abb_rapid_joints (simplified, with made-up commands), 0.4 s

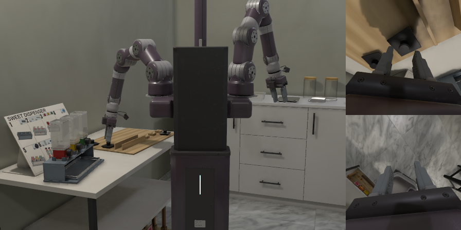R joints 40 7 18 132 -47 10 -130, 285 -413 290, 13 -28 -95, -71 -70 11, 48. L joints 43 48 46 62 -29 22 95, 351 516 60, -7 19 -98, -93 -37 -1, 44. Torso joints 787. Base. Camera -1736 3 592, 98 7 -19, 7 -100 -1
T_ROB_R: MoveAbsJ [39.8,6.8,17.7,132.4,-46.8,10.2,-130.2], v10, fine, tool0;
T_ROB_R: g_MoveTo 47.6;
T_ROB_L: MoveAbsJ [43.0,48.0,45.5,62.1,-29.3,22.1,95.5], v10, fine, tool0;
T_ROB_L: g_MoveTo 43.5;
Set_torso [787.2];
Set_base [0.0,0.0,0.0];

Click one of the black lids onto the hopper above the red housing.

T_ROB_L: MoveAbsJ [43.1,52.7,46.0,58.4,-31.1,20.9,96.9], v80, fine, tool0;
Set_base [-0.1,0.1,0.0];
